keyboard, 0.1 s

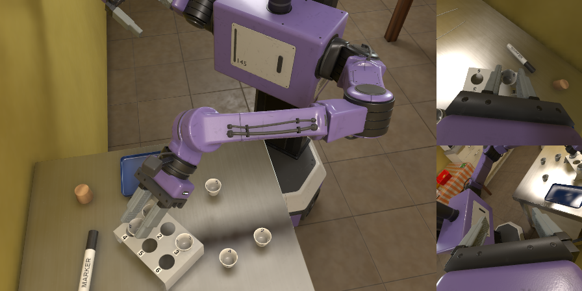R -153 502 785, 74 53 -42, -60 23 -76, 94. L -153 644 334, -56 62 -55, -70 0 72, 34. Camera 737, 0 78 63, 100 0 0

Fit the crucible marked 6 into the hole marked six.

L> d14 r1 s12 x6
